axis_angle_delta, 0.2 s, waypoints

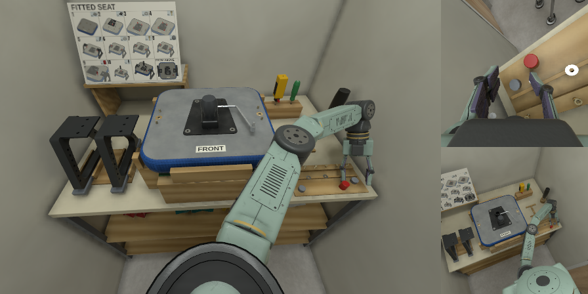R 572 -531 764, -56 -9 -82, 46 79 -40, 60. Base. Head -4 47. Camera 235 -5 1328, 68 -5 -73, -7 -100 0

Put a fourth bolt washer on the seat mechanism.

position: -0.3 0.0 -0.5; rotation: 0.00 0.00 -1.00 1.0
base: 0.0 0.0 0.0
